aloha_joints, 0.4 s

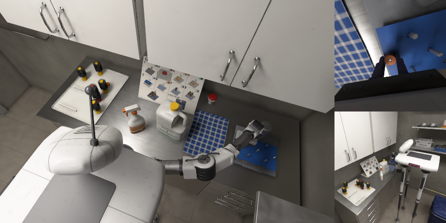R joints 79 106 -115 57 118 -80 152, 635 -534 62, 0 1 -100, -1 -100 -1, 29. Torso joints 680. Base. Camera 66 -248 1124, 51 16 -85, 34 -94 3
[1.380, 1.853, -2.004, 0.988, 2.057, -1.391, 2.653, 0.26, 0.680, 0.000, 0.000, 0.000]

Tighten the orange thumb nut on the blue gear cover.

[1.380, 1.852, -2.004, 0.988, 2.057, -1.392, 2.654, 0.40, 0.680, 0.000, 0.000, 0.000]
